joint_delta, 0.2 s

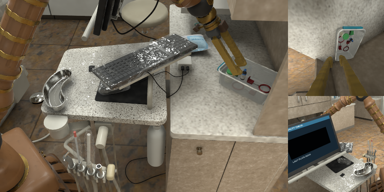R joints 15 30 94 -46 35 94, 971 -393 154, 33 -51 -79, 93 30 19, 30. Camera 73 -823 908, 46 53 -71, 75 -66 -1

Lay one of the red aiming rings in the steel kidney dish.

R482539465431514627500
